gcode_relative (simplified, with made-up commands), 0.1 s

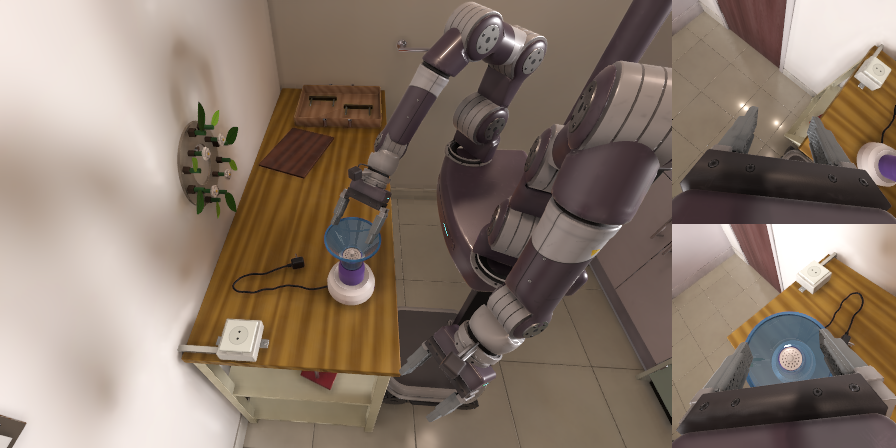R 375 67 267, 37 57 -73, 84 -54 0, 94. L 241 432 276, 50 30 -82, 50 -87 -1, 70. Base. Camera 368 608 897, 6 -66 -75, -100 -7 -1

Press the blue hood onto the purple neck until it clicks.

G4 P0
